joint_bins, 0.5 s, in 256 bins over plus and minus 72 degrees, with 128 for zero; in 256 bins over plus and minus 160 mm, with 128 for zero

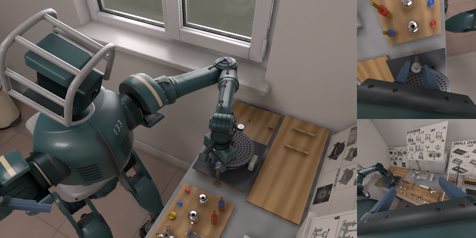R joints 120 89 -61 123 -50 73 9, 316 -244 458, 56 68 -47, 73 -67 -10, 110. L joints 71 76 -65 135 91 -98 136, 316 287 122, 0 0 -100, -98 19 0, 33. Torso joints 377. Base. Camera 665 -185 994, -51 45 -74, 71 71 -6

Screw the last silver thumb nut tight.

128 128 128 128 128 128 128 255 133 128 123 128 129 129 165 77 128 128 128 128
